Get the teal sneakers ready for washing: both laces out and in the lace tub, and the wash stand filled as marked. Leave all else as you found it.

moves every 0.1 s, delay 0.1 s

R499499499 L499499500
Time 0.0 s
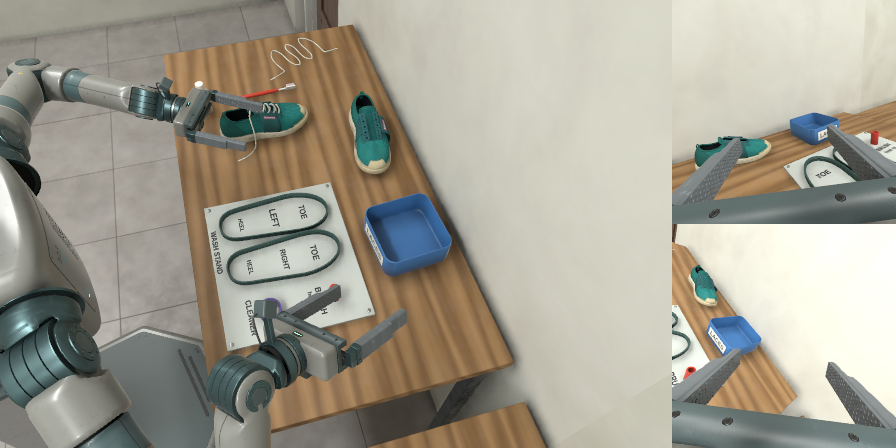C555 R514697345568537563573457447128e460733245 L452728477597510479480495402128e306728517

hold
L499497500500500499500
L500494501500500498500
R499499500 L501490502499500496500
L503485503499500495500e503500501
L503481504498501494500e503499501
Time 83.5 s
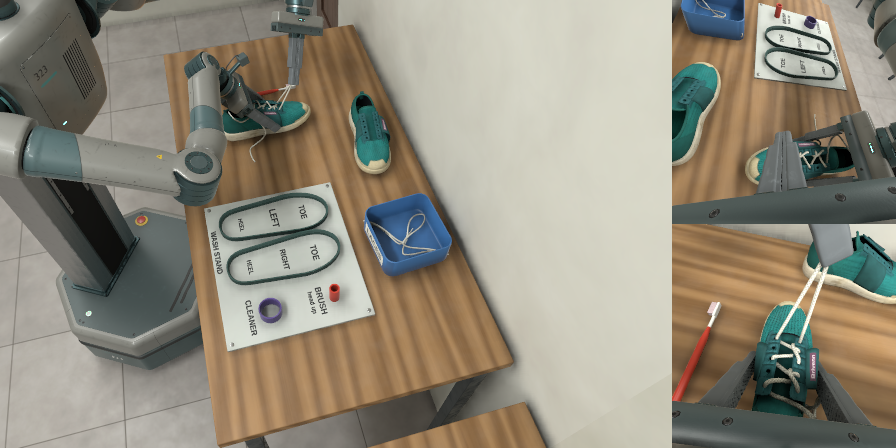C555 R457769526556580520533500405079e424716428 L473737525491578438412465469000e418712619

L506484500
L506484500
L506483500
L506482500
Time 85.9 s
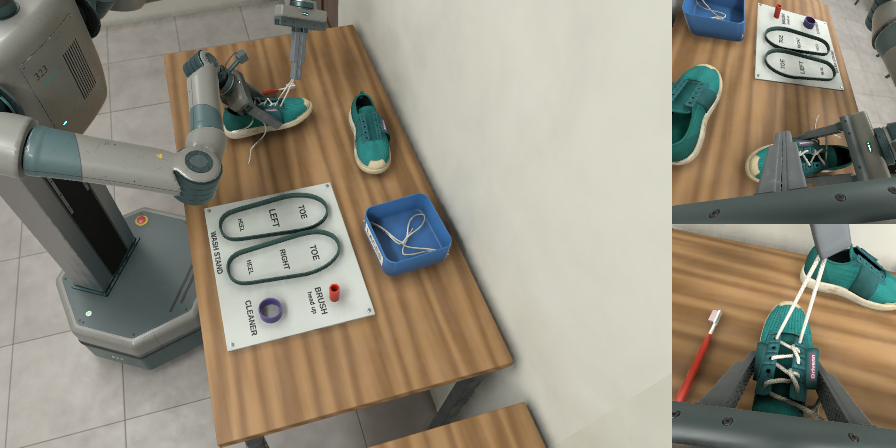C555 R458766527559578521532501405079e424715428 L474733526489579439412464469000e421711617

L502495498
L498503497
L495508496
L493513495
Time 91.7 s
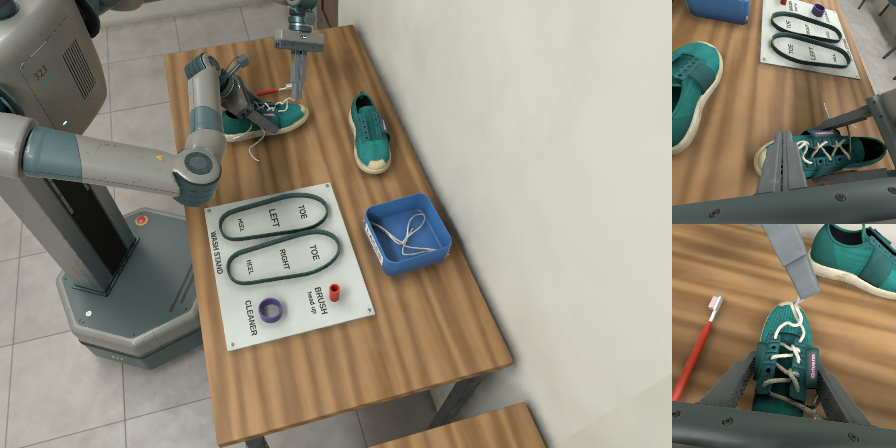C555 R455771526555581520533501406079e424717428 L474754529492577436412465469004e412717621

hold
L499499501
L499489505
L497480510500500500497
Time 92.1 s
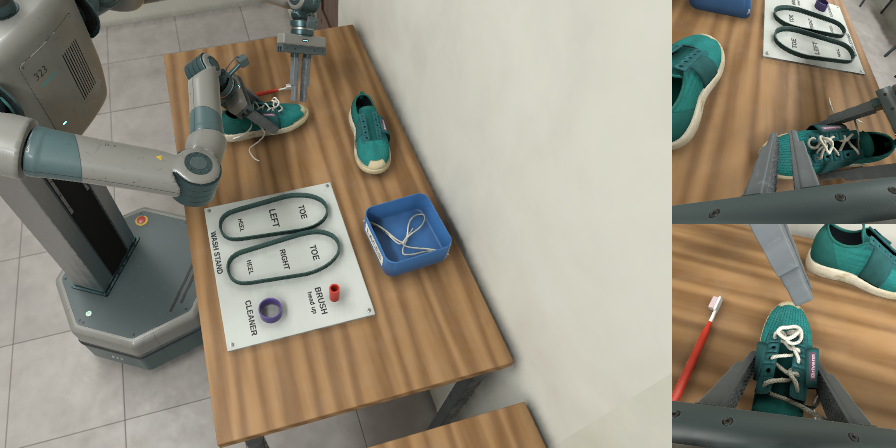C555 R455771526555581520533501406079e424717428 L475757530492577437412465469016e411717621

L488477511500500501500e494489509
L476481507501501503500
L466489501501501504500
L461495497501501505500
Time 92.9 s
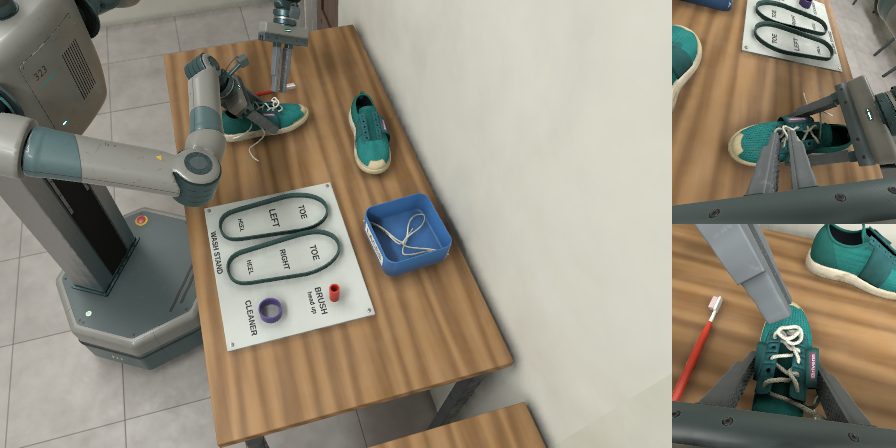C555 R455771526555581520533501406079e424717428 L460750532487577438414460469013e405710628

hold
hold
hold
L497504497495498496500
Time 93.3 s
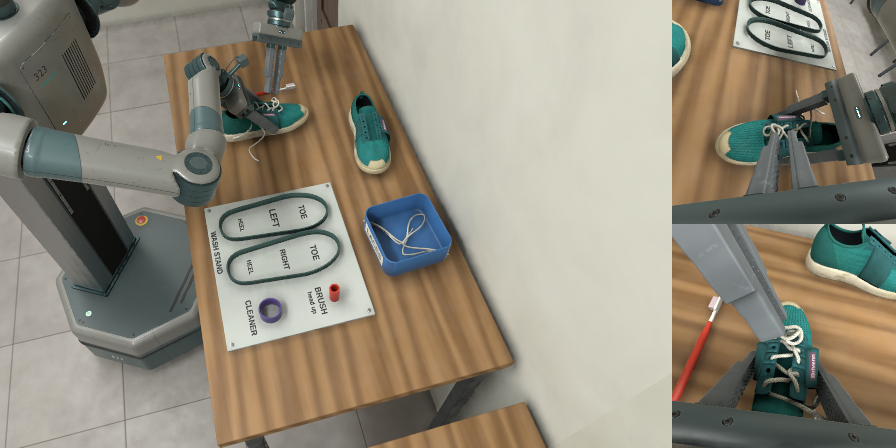C555 R455771526555581520533501406079e424717428 L457750531485577438414459469013e404709629

L494508494490496492500
L493512492488494490500
L493511491488494490500
L496510490491496492500
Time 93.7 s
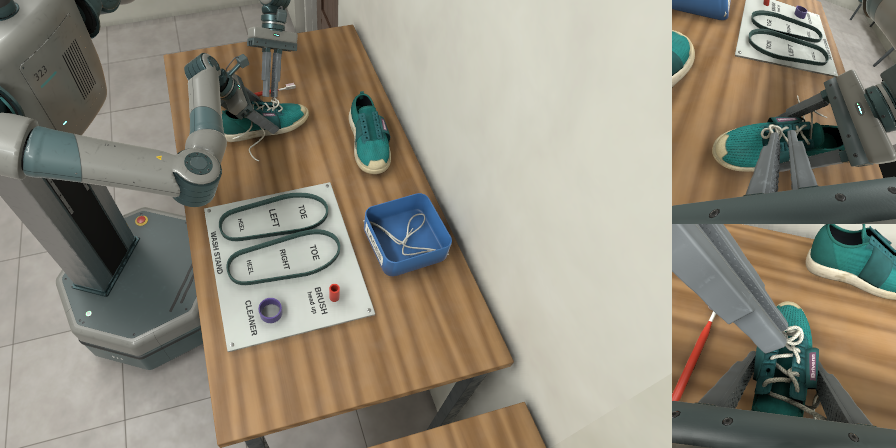C555 R455771526555581520533501406079e424717428 L455753530494572431412463469013e398706633

L497510489
L499509489
L499508489
L499505492
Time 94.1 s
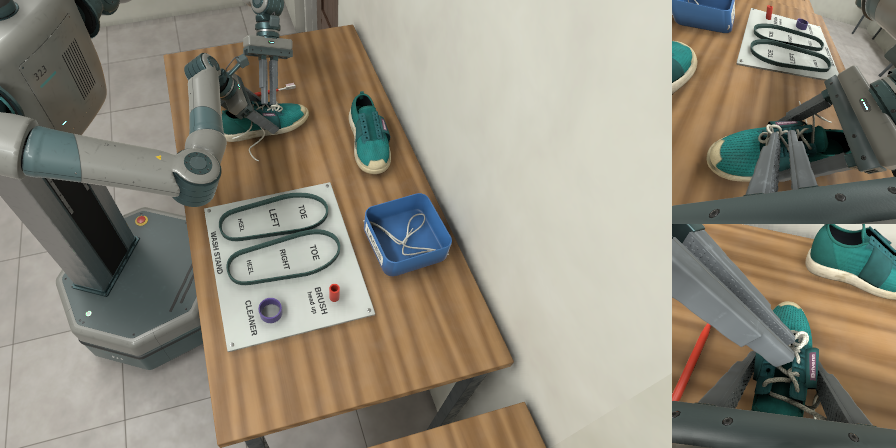C555 R455771526555581520533501406079e424717428 L454757526499568426411466469013e393705635

hold
hold
hold
L499501498500500500495
hold
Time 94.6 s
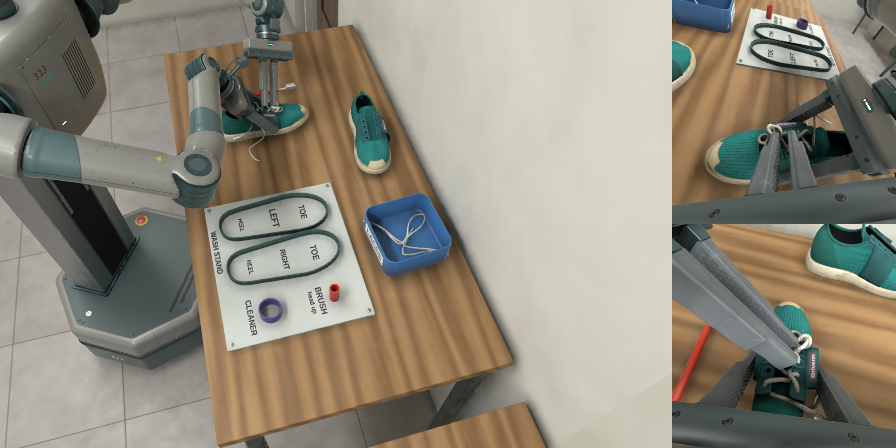C555 R455771526554581521533502406079e424717428 L455757526500568426411466469013e394707634

L499501498500499500497
hold
hold
L500502498500500500497
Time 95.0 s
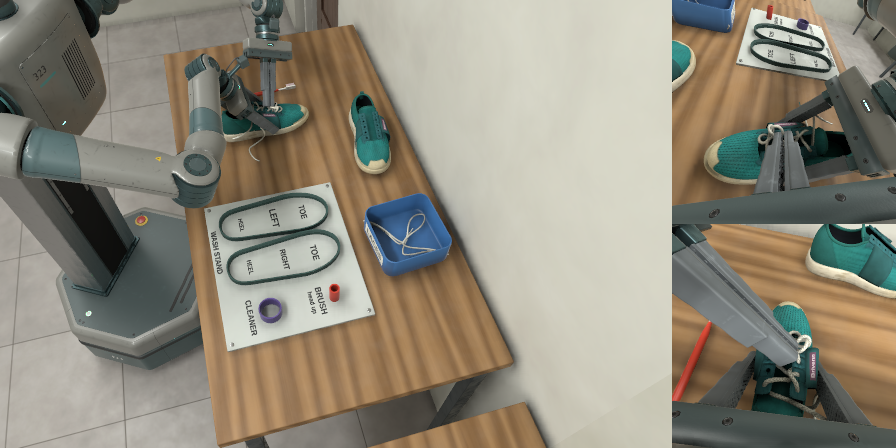C555 R455771526554581521533502406079e424717428 L454757525500568426412466468003e394707634

hold
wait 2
L500500499
L501499499
L501498499
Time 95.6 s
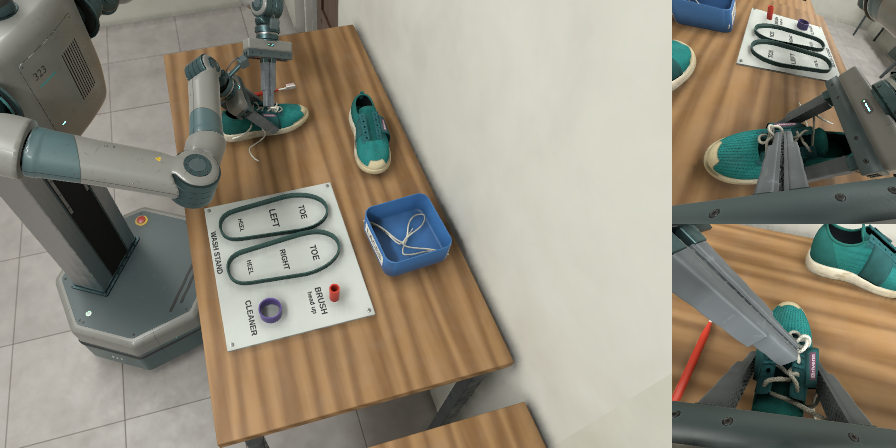C555 R455771526554581521533502406079e424718428 L454757525500567426412465468002e394707634

L501497499
L501496499
L502495499
L502494499
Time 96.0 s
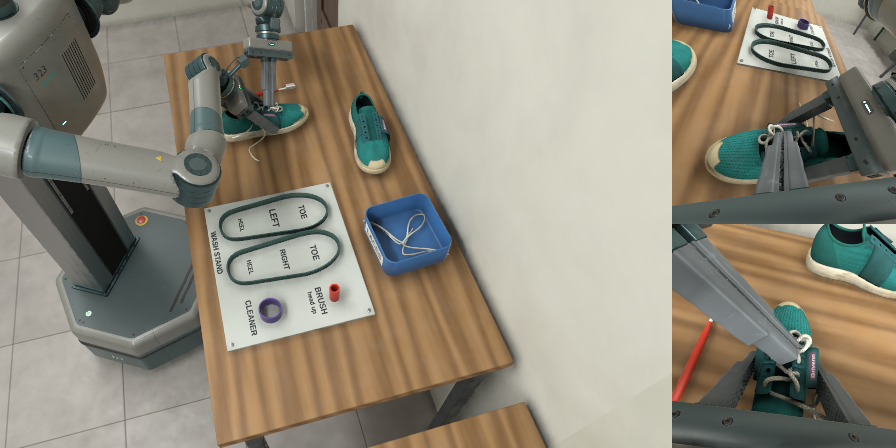C555 R455771526554582520534501406079e424717428 L455757525500568427412465468002e394707634

L502493499
L502492499
L502492499
L502491499
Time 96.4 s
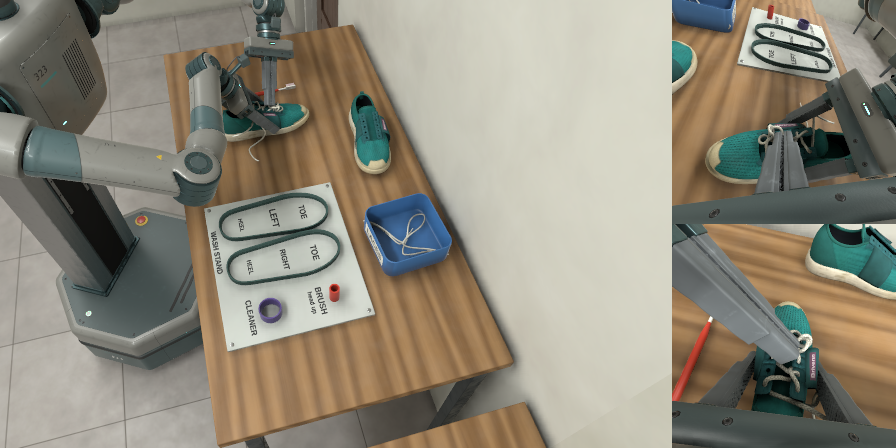C555 R456771526554582519533500406079e424717428 L455756526499568427412465468002e395707634

L502490500
L503489500
L503489500
hold
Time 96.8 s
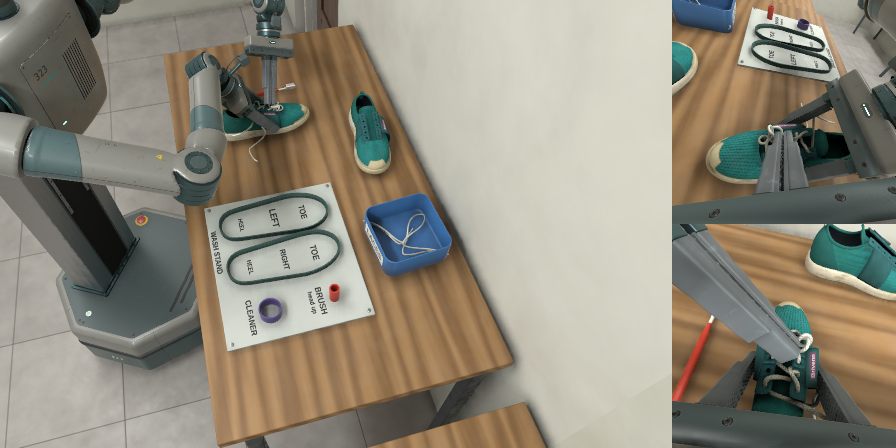C555 R456770527554582520533501406079e424717428 L455755526499568427412465468002e395707634

hold
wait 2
L500497499
L498503498
L496508497
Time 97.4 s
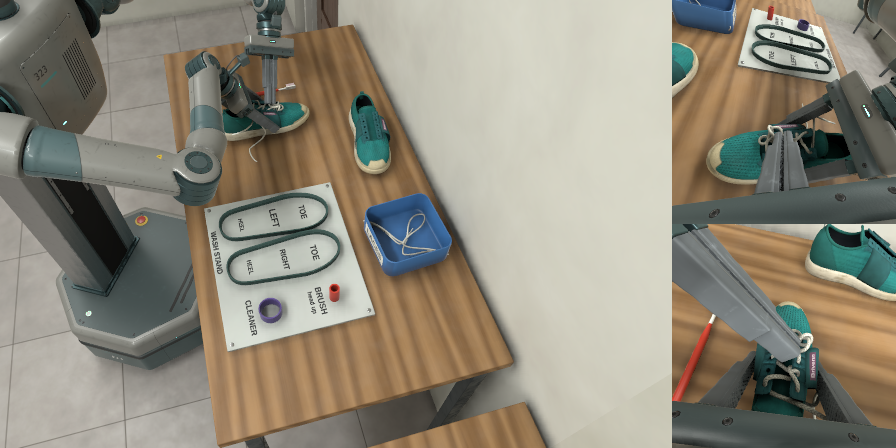C555 R456770527554582520533501406079e424717428 L456755526499568427412465468002e395707634

L494511497499500499500
L495509498
hold
hold
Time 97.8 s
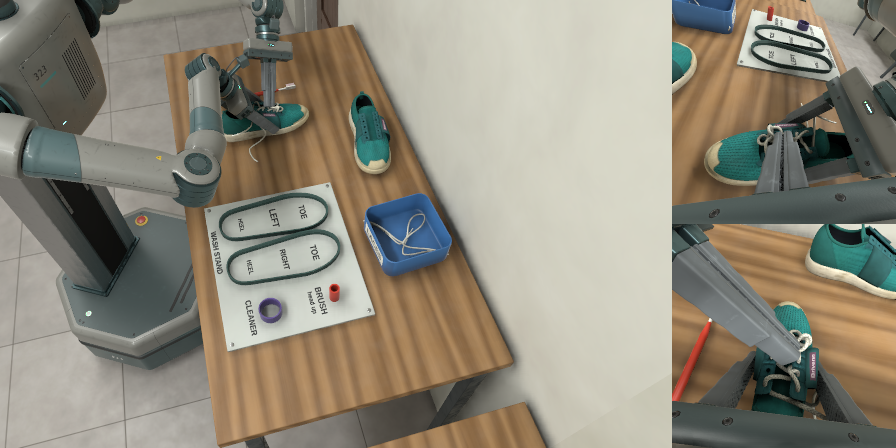C555 R455771526554581520533501406079e424717428 L455757525501567426411466469002e394707634

hold
hold
L498501500
L499497501
L500496502
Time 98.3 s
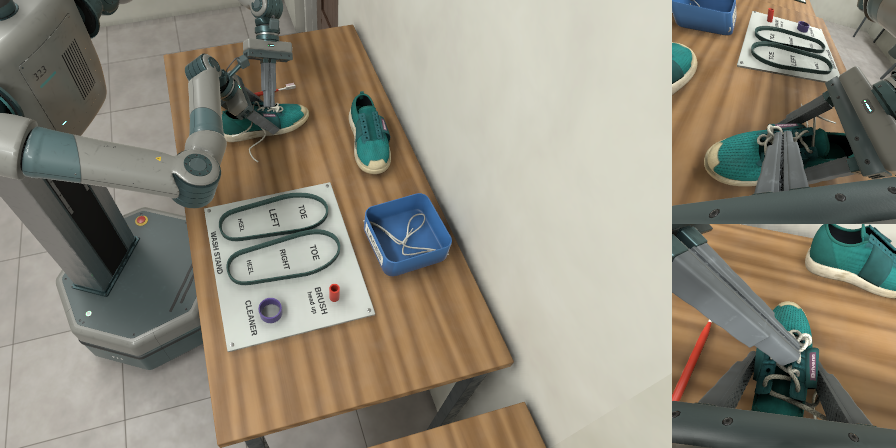C555 R455771526554581520533502406079e424717428 L455757525501567425411466469002e393707634

L500496502
L499496502
L499496503
L499496503
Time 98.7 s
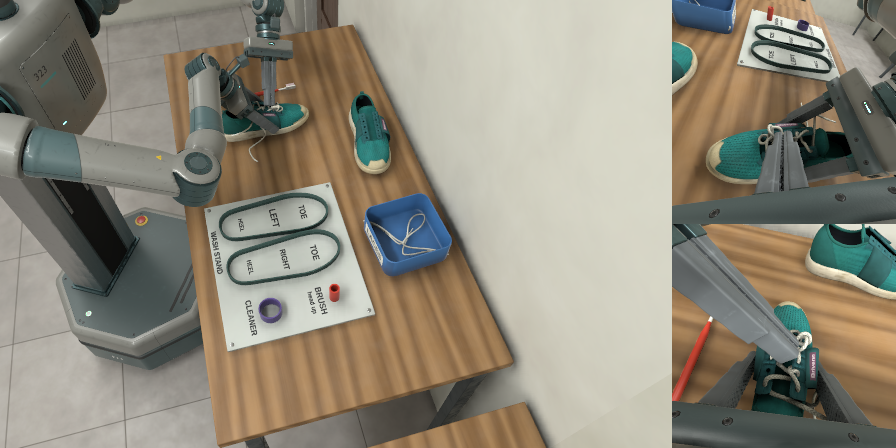C555 R455771526555581520533500406079e424717428 L455756526500567426411466469002e394707634

L499495504
L499495504
L499494504
L499494504
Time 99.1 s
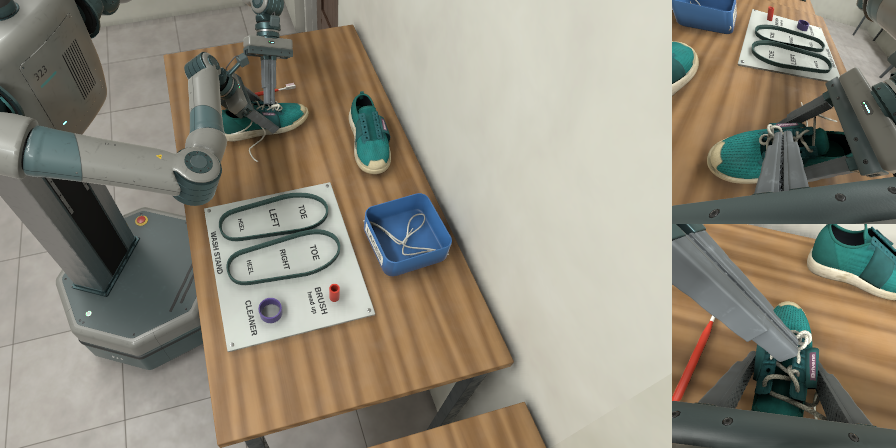C555 R455771527554582520534500406079e424717429 L455756527500567426411466469002e393705635

L498494504
L498494505
L498494505
L499494506
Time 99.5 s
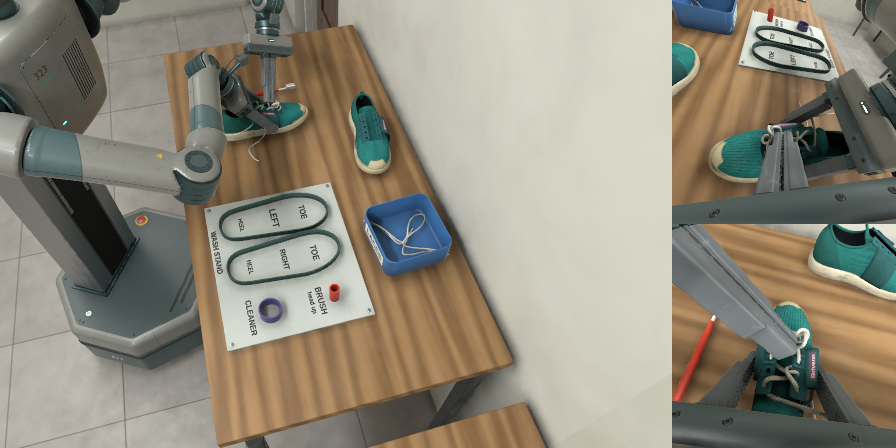C555 R455771527554582520534500406079e424717429 L455755528500567426411466469002e393704636

L499494505
hold
hold
hold
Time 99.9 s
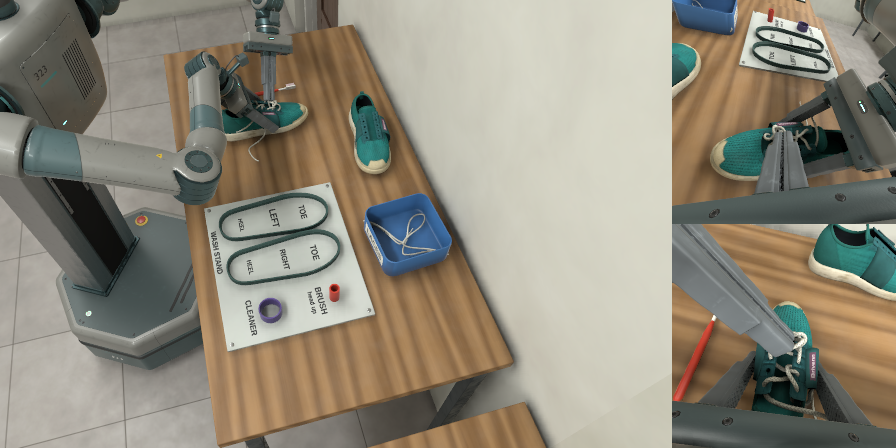C555 R455771527554582520534500406079e424717429 L455754529500567426411466469002e393702636

L499497502
hold
hold
L499497502
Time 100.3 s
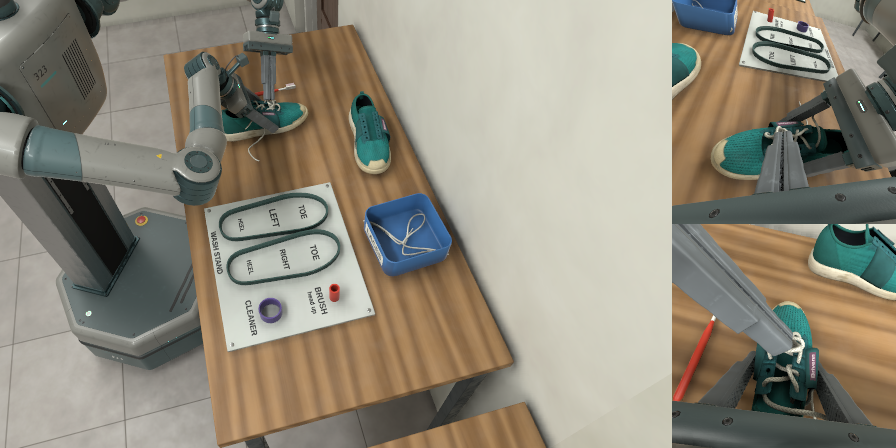C555 R455771527554582520534500406079e424717429 L455754529500567426411466469002e392702636

L499496503
hold
L499495504
L499495504
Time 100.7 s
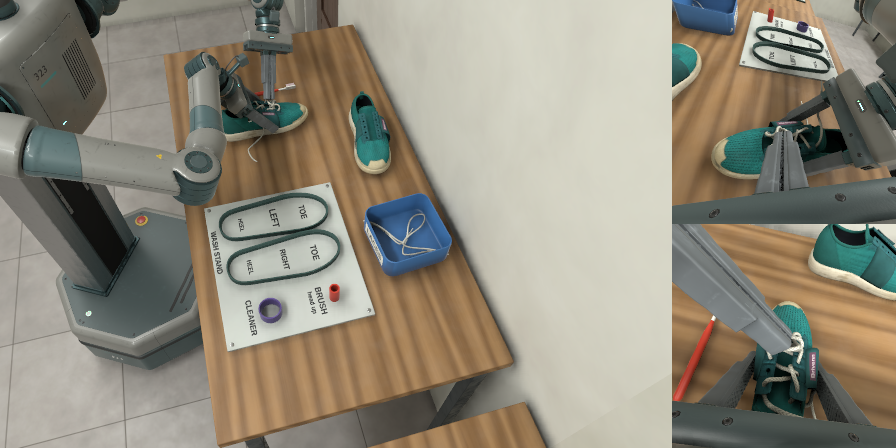C555 R455771527554582520534500406079e424717429 L455754529500567426411466469002e392701636

L499495505
L499495505
L499495505
L498494505
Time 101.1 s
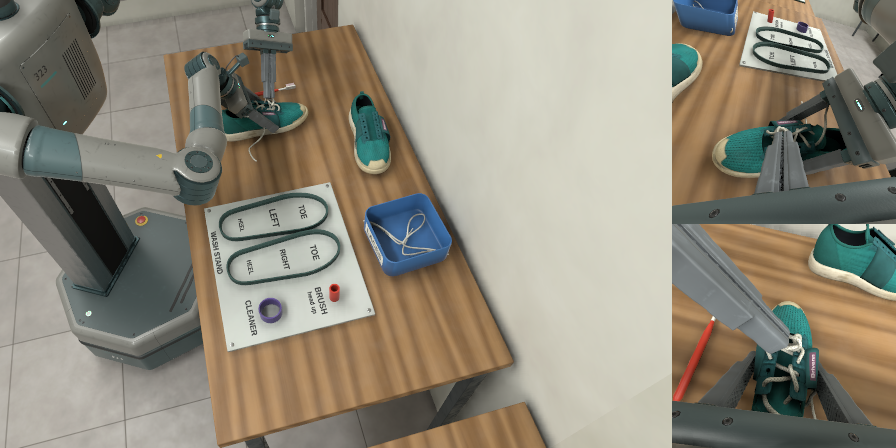C555 R455771527554582520535500406079e424717429 L455753530500567426411466469002e392700637

hold
L499495504
hold
hold
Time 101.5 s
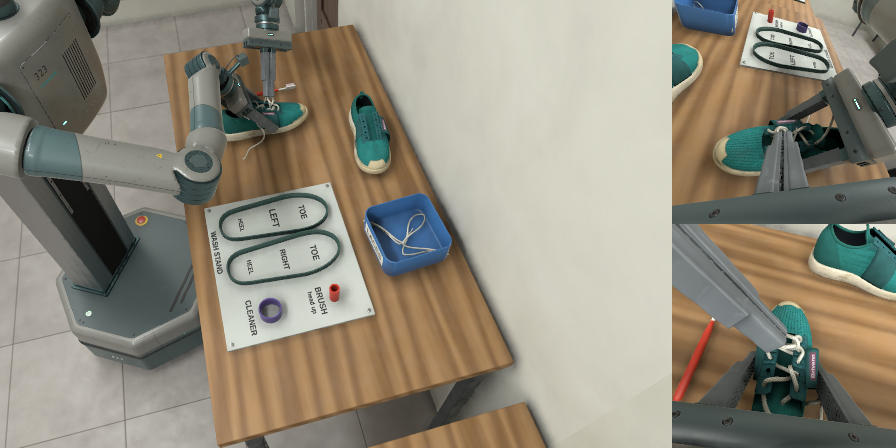C555 R455771527554582520534500406079e424717429 L454753531500567426411466469002e392699637

hold
hold
L499496502
L499495503
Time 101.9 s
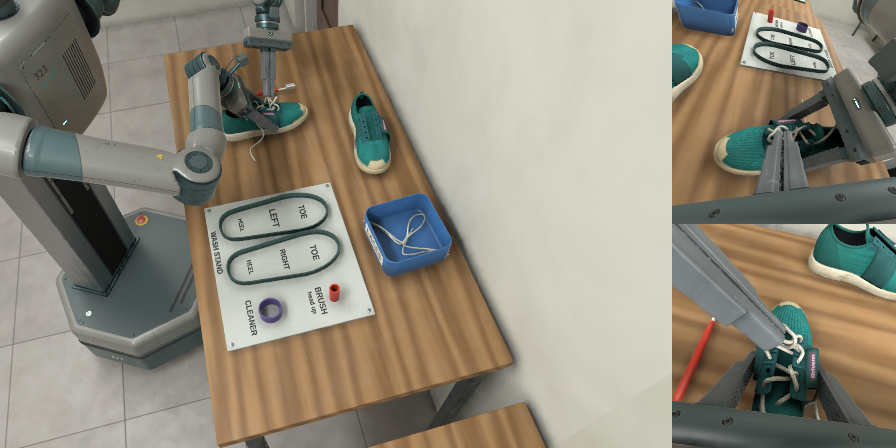C555 R455771527554582520535500406079e424717429 L455753531500567426411466469002e392698637

L499495504
L499495504
L499495505
L499495505
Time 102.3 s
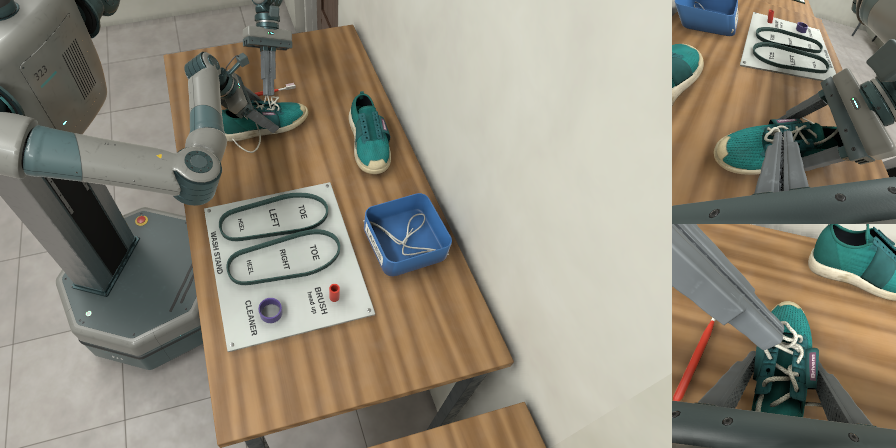C555 R455771527554582520535500406079e424717429 L454752532500567426411466469002e391697638

L499494505
L499494505
L499494505
L499494505
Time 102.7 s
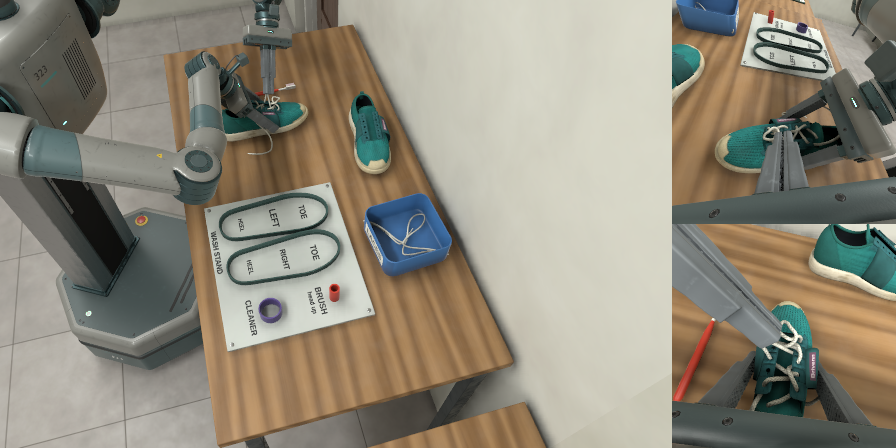C555 R455771527554582520535500406079e424717429 L454752532500567426411466469002e391696638

hold
hold
hold
hold
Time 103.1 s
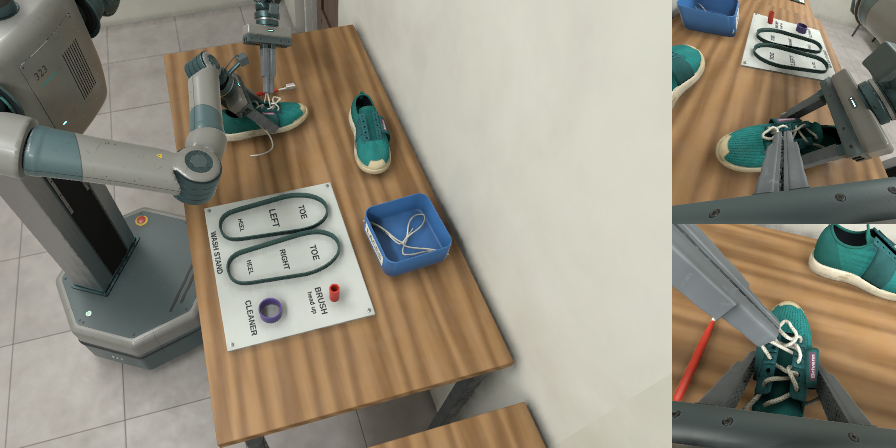C555 R455771527554582520535500406079e424717429 L454751533500567426411466469002e391694638

hold
L499496504
L499496504
L499495505
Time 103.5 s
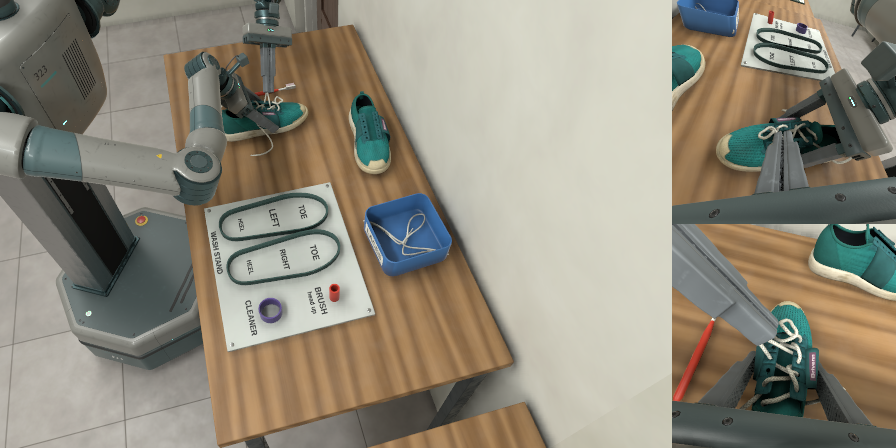C555 R455771527554582520535500406079e424717429 L454751533500567426411466469002e391694639

L499495505
L499494505
L499494505
L499494505
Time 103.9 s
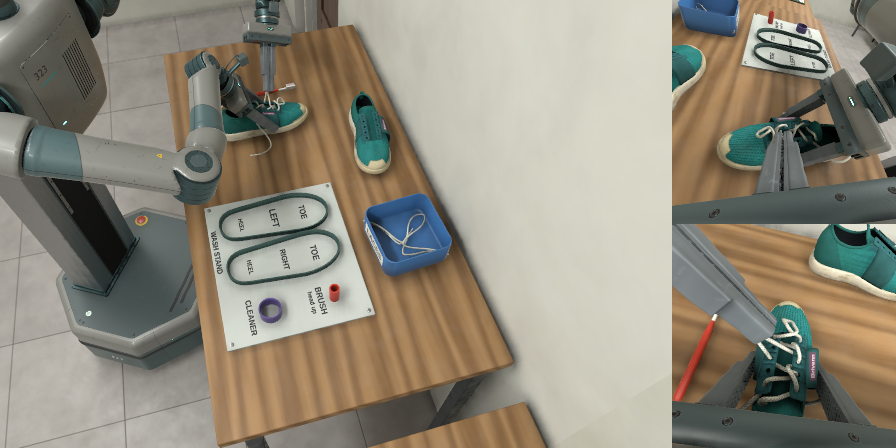C555 R455771527554582520535500406079e424717429 L454751534500567426411466469002e390693639

L499494505
L499494506
hold
hold
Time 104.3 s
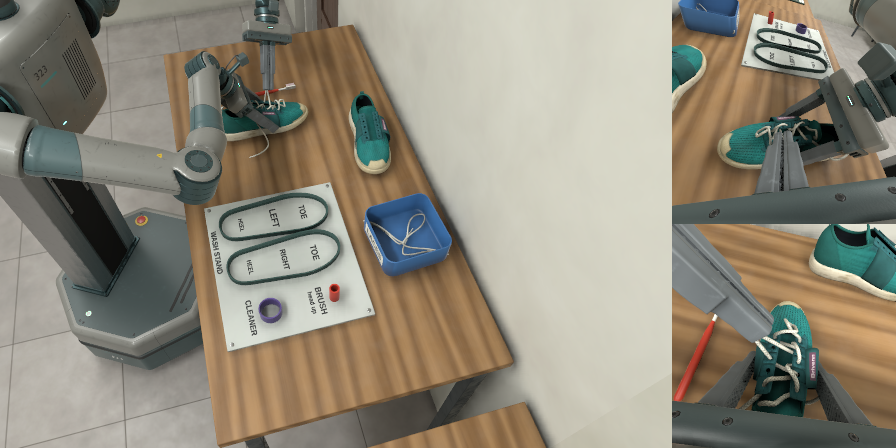C555 R455771528554582520535500406079e424717429 L454750535500567426411466469002e390691639

L500495504
hold
hold
hold
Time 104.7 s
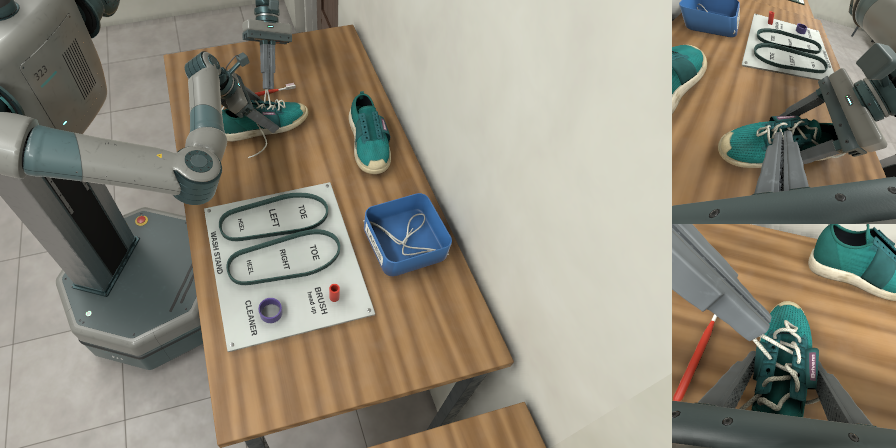C555 R455771527554582520534500406079e424717429 L454750535500567426411465469002e390690639

hold
L499496503
L499495504
L499495505
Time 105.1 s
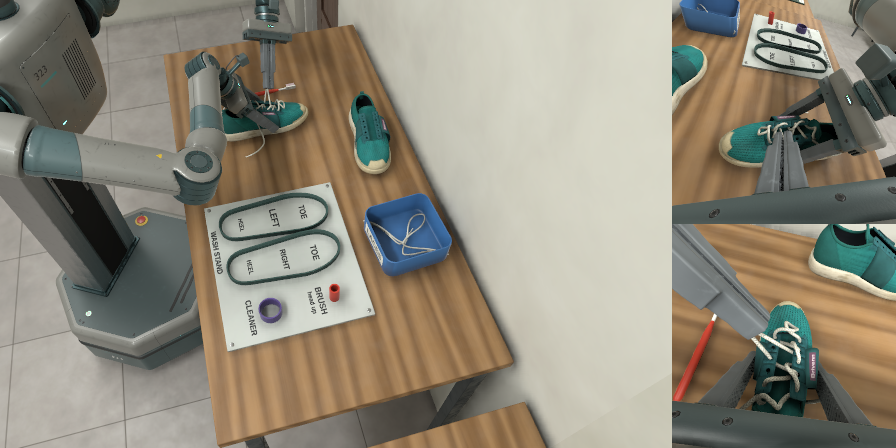C555 R455771527554582520535500406079e424717429 L454750536500567426411466469002e390689639

L499494505
L499494505
L499494505
L499494505
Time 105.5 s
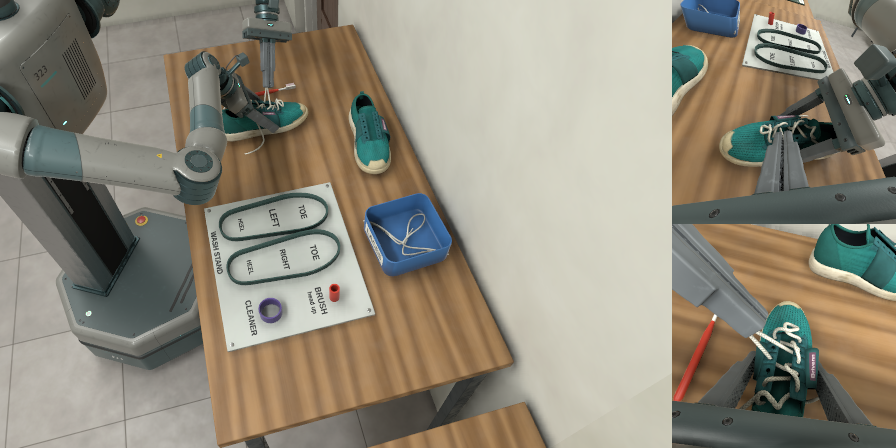C555 R455771527554582520535500406079e424717429 L454749536500567426412465469002e390687640

L499494506
L499494506
L499494506
hold
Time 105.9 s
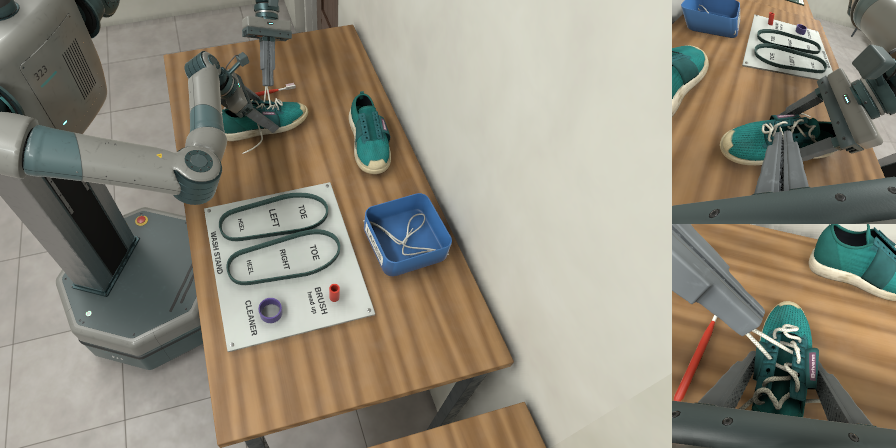C555 R455771528554582520535500406079e424717429 L454748537500567426412465469002e390685640

hold
hold
hold
hold
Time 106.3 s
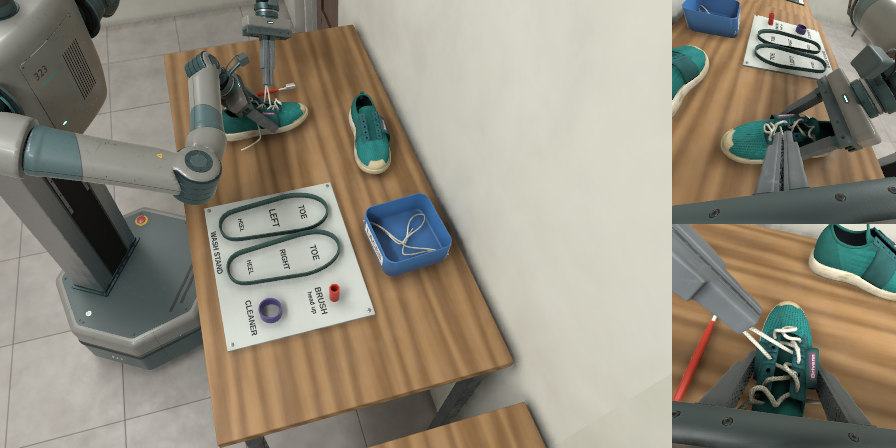C555 R455771527554582520535500406079e424717429 L454748538500567426411466469002e390683640

hold
hold
hold
hold
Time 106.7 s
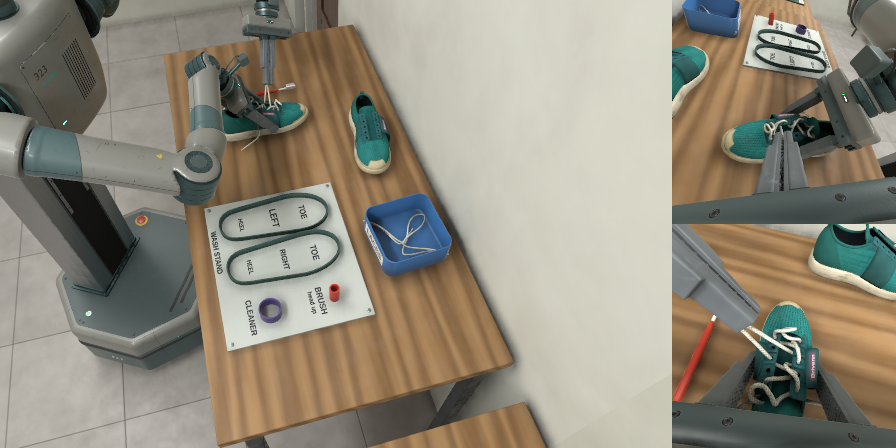C555 R455771527554582520534500406079e424717429 L454748538500567426411466469002e390683640

hold
hold
hold
hold
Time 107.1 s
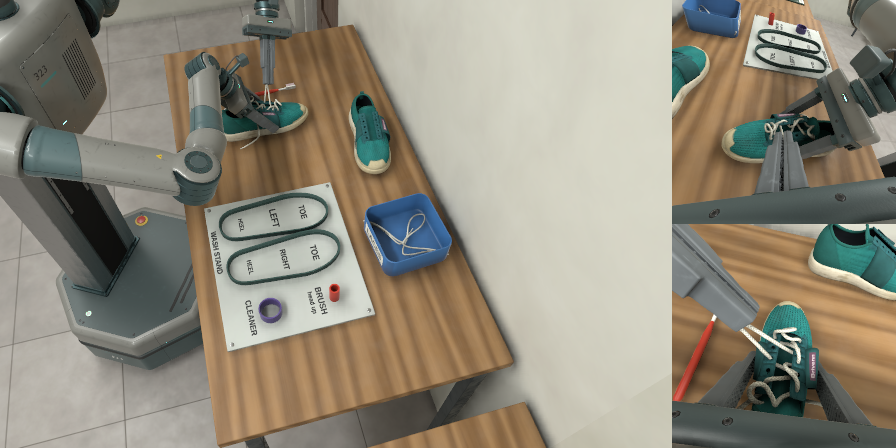C555 R455771527554582520534501406079e424717429 L454748538500567426411466469002e390682640

hold
hold
hold
hold
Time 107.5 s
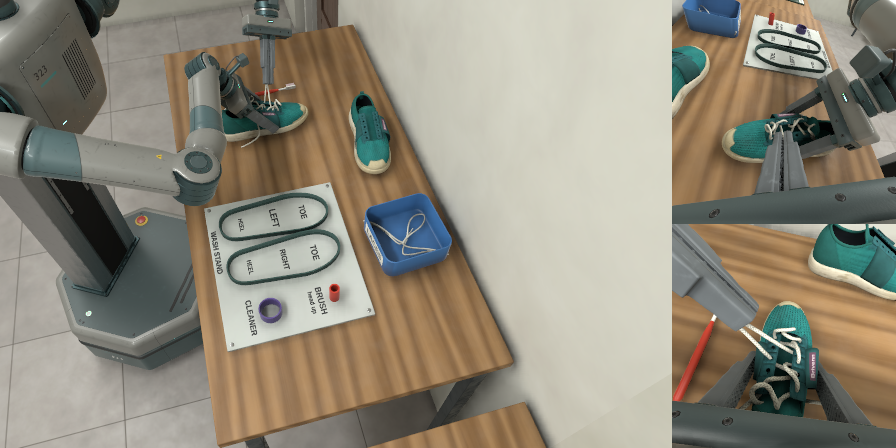C555 R455771527554582520534501406079e424717429 L454748538500567426411466469002e390682640

hold
hold
hold
hold
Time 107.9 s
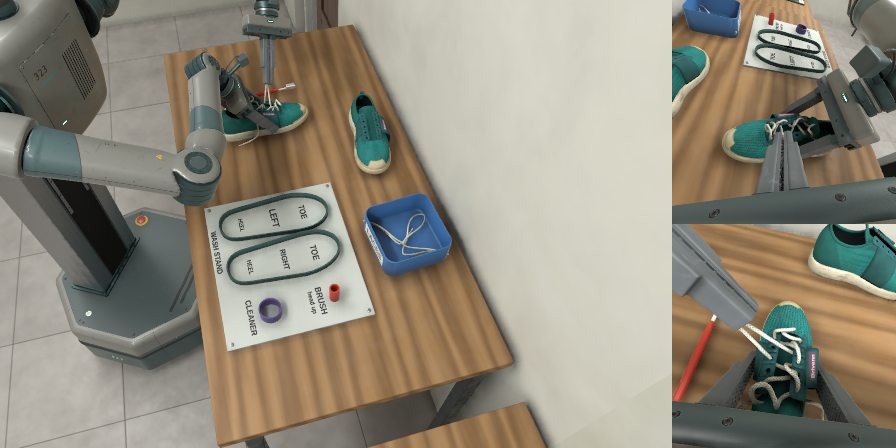C555 R455771527554582520534501406079e424717429 L454748538500567426411466469002e390682640

hold
hold
hold
hold
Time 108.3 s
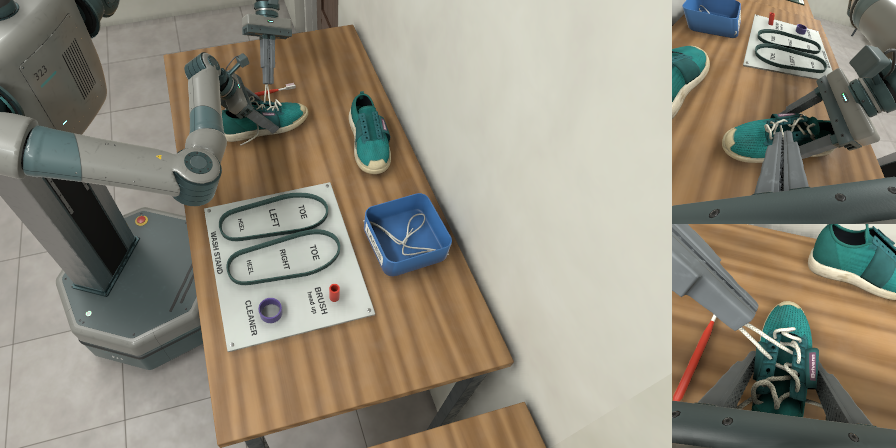C555 R455771527554582520534501406079e424717429 L454748538500567426411466469002e390682640

hold
hold
hold
hold
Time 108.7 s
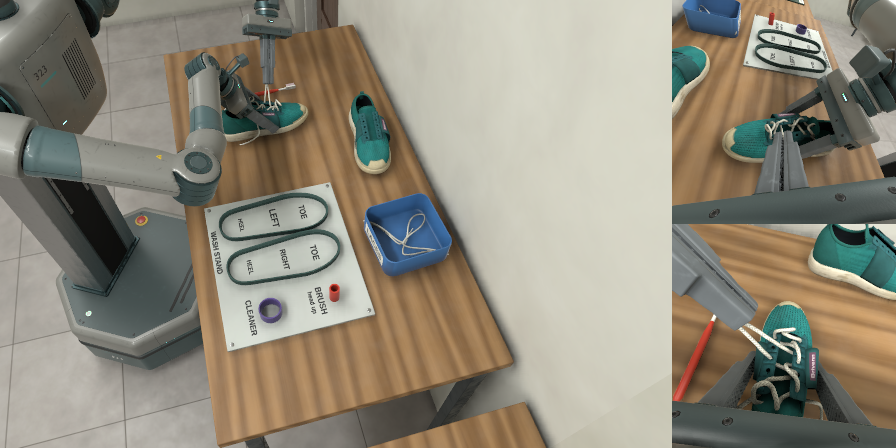C555 R455771527554582520534501406079e424717429 L454748538500567426411466469002e390682640

hold
hold
L499497502
L499496503
L499495504
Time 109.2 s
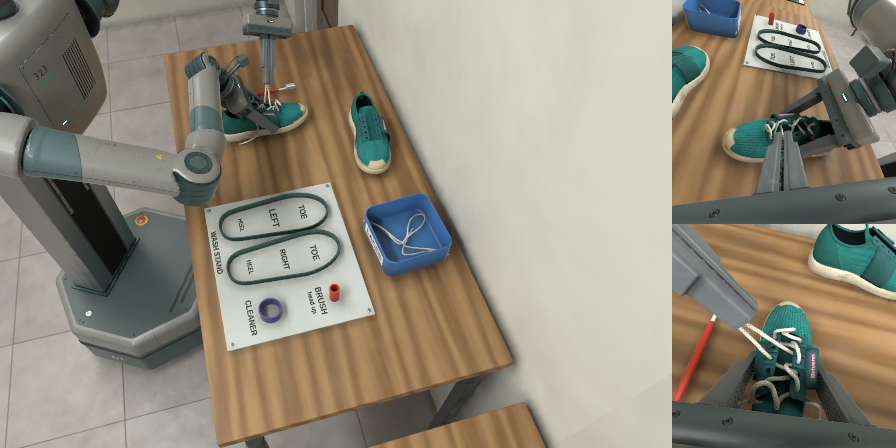C555 R455771527554582520534501406079e424717428 L454748538500567426411466469002e390682640

L499494504
L499493505
L499493506
L500493506
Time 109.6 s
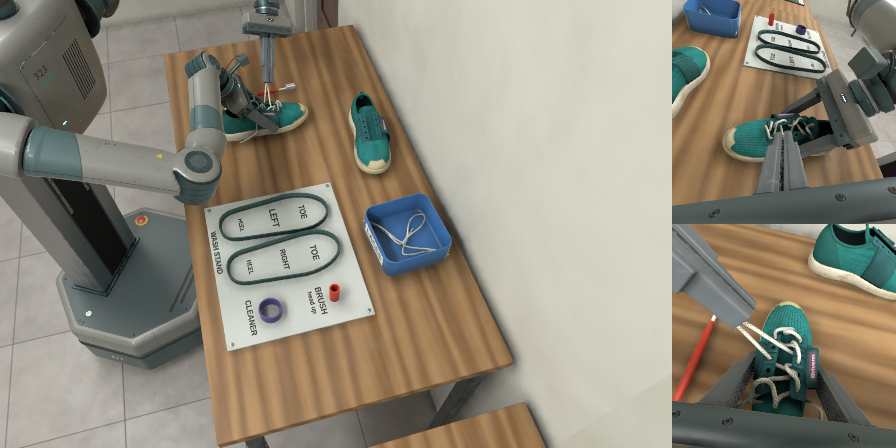C555 R455771527554582520534500406079e424717429 L454747539500567426411465469002e390680640

L500492506
L500492506
L500491507
L500491507
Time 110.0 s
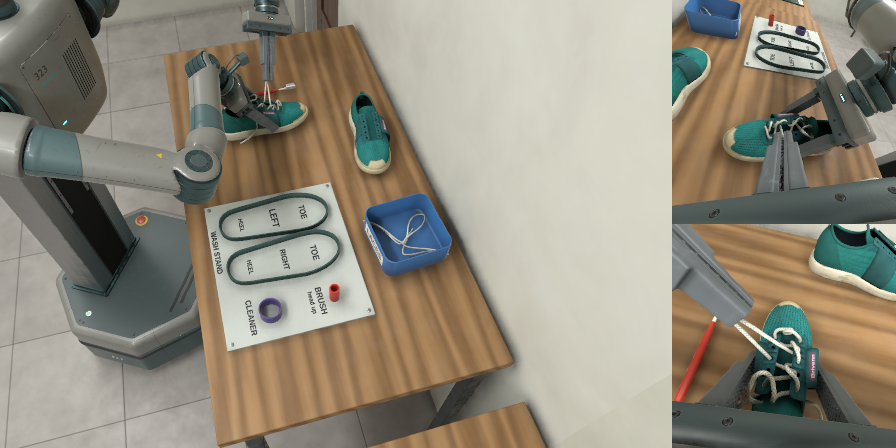C555 R455771528554582520534500406079e424717429 L454746540500567426412465469002e390676640

L501491508
L501491508
L500492507
L499493506
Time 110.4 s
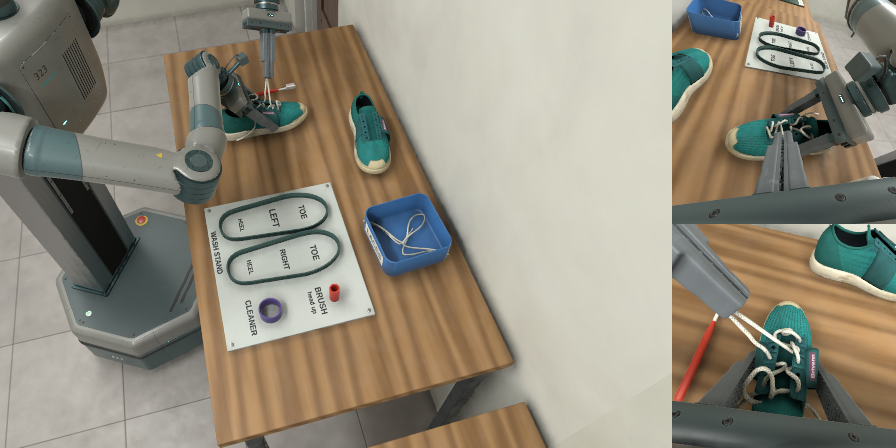C555 R455771528554582520535500406079e424716429 L454745541500567426412465469002e390673640

hold
hold
hold
hold
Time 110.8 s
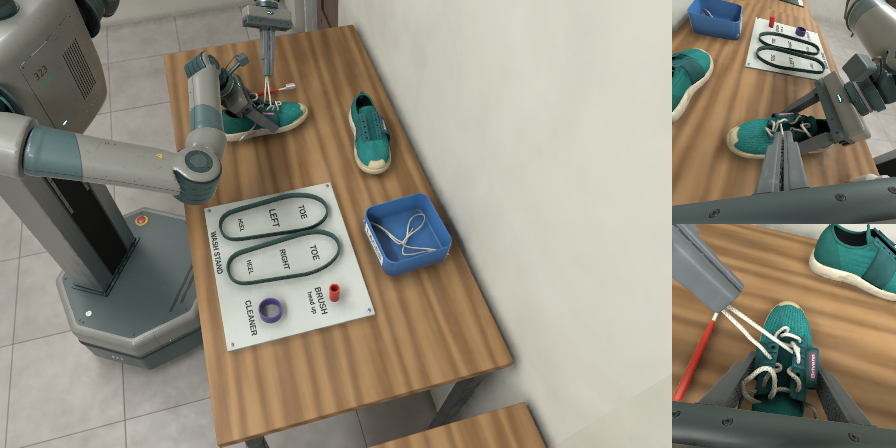C555 R455771527554582520535500406079e424717429 L454744542500567426411466469002e390670640

hold
L500496503
L500495504
L499494504
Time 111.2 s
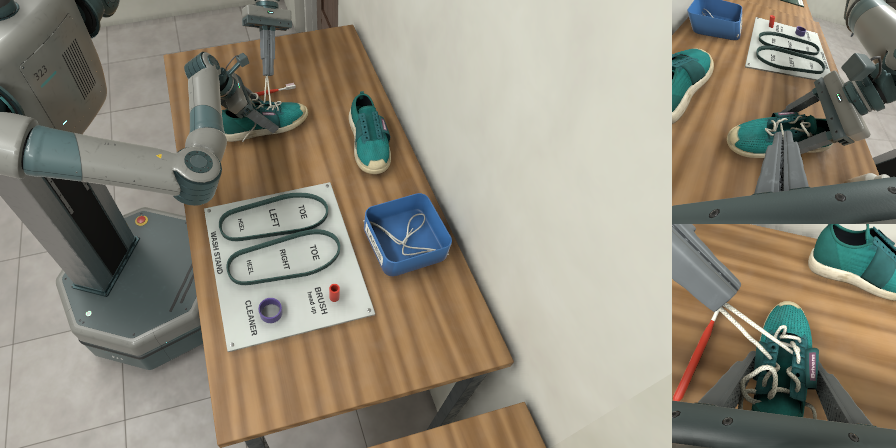C555 R455771527554582520534500406079e424717429 L454744542500567426411466469002e390670640

L499493505
L499493505
L500492506
L500492507
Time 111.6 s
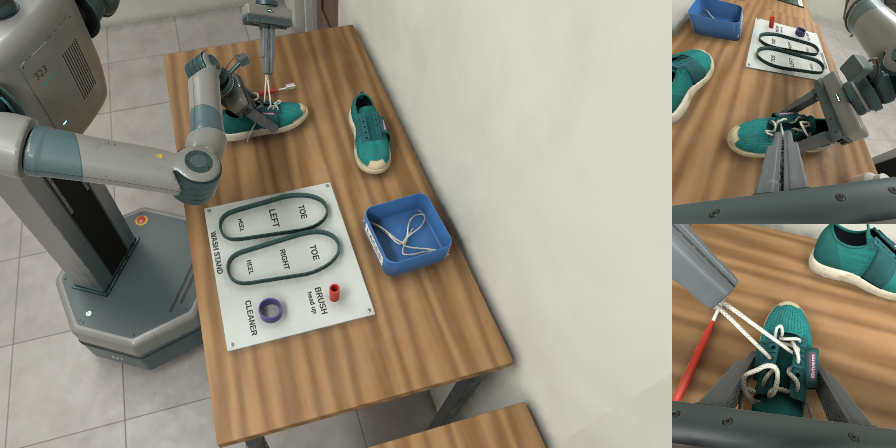C555 R455771527554582520535500406079e424717429 L454743543500567426411465469002e389668640

L500492507
L500491507
L501491507
L501491507
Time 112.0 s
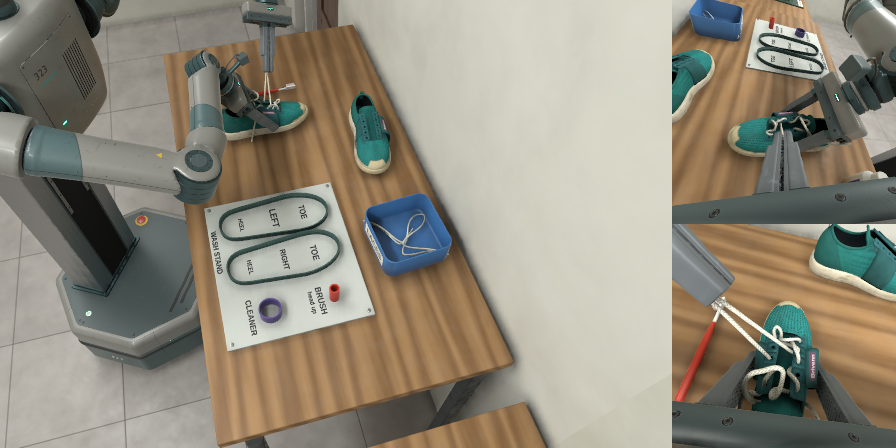C555 R455770528554582520535500406079e424716429 L454742544500567426412465469002e389666640

L501491508
L500491508
L500490508
hold
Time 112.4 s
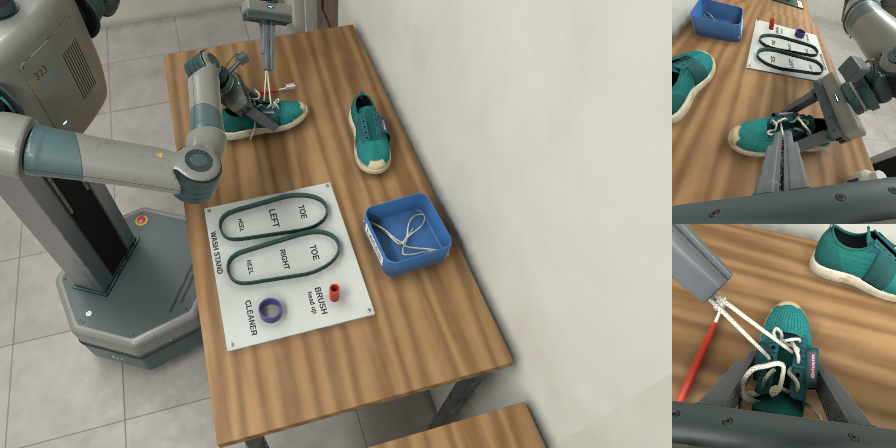C555 R455770528554582520535500406079e424716430 L454741545500567426412465469002e389665640

L501491507
hold
hold
hold
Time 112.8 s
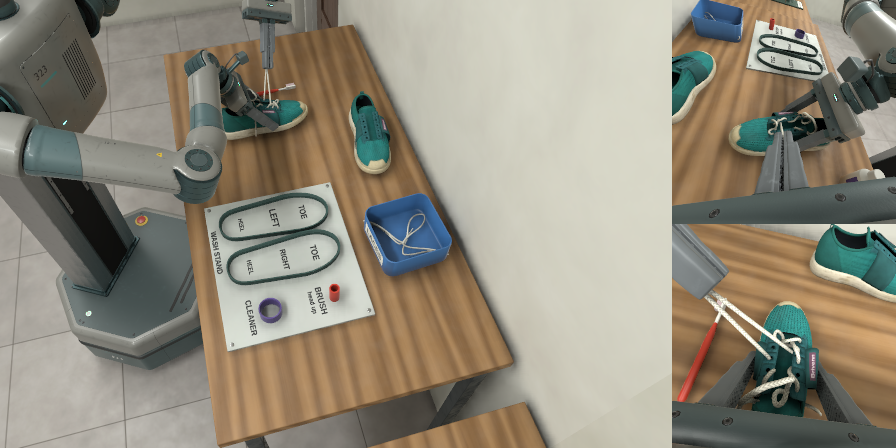C555 R455770528554582520535500406079e424716430 L454740545500567426412465469002e388664640

hold
hold
hold
hold
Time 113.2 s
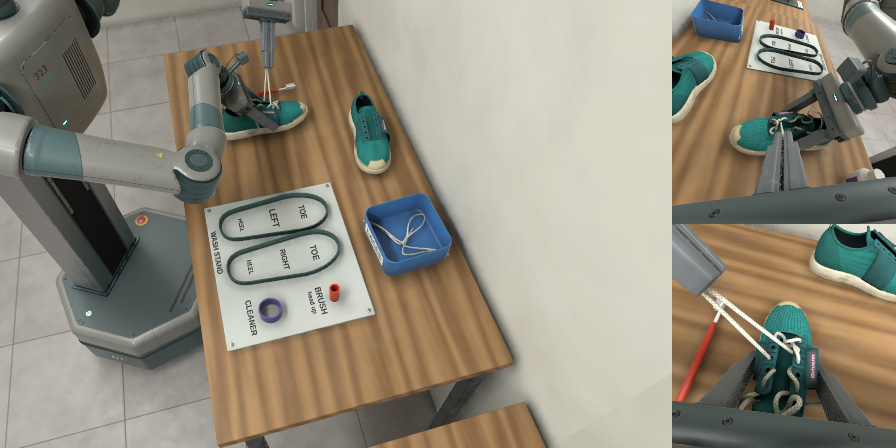C555 R455770528554582520535500406079e424716430 L454740546500567426412465469002e388663640

L500500499
L499504495
L499504494
hold
